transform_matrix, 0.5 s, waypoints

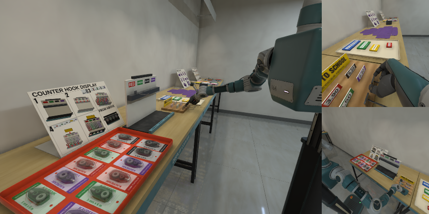R 403 -748 45, 64 -16 -75, -25 -97 0, 15, tips 15 26 125, 15 68 126, 6 43 74, -10 40 66, -21 39 59. Base. Camera 400 585 400, 16 -94 -28, -98 -18 2
matrix: 0.725 -0.248 0.643 0.403 -0.187 -0.969 -0.163 -0.748 0.663 -0.002 -0.748 0.045; gripper: 0.015; thumb: 0.015 0.026 0.125; index: 0.015 0.068 0.126; middle: 0.006 0.043 0.074; ring: -0.010 0.040 0.066; little: -0.021 0.039 0.059
base: 0.000 0.000 0.000

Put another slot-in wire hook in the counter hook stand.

matrix: 0.725 -0.247 0.643 0.403 -0.186 -0.969 -0.163 -0.747 0.663 -0.002 -0.748 0.046; gripper: 0.000; thumb: 0.016 0.039 0.122; index: 0.016 0.055 0.123; middle: 0.006 0.043 0.072; ring: -0.010 0.040 0.064; little: -0.021 0.039 0.058
